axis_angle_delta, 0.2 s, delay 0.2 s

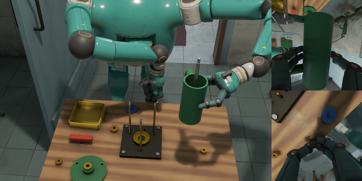R 310 65 68, -7 -7 -99, -74 -66 10, 0, tips 0 -8 145, 12 8 146, -12 5 146. L 574 180 311, 36 -91 -21, 93 37 0, 67, tips 0 43 145, 12 -41 146, -12 -42 147. Base. Camera 1347 -26 1049, -74 1 -67, 3 100 -1

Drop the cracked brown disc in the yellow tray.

right position: 2.1 -9.8 2.9; rotation: 0.07 0.19 -0.98 1.9; thumb: 0.0 0.4 -0.2; index: 0.0 -0.4 -0.2; middle: 0.0 -0.2 -0.1
left position: -0.1 -0.1 0.4; rotation: -0.58 0.81 0.03 0.3; gripper: 5.2; thumb: 0.0 -4.7 -1.8; index: 0.0 4.0 -1.2; middle: 0.0 4.1 -1.2
base: 0.0 0.0 0.0
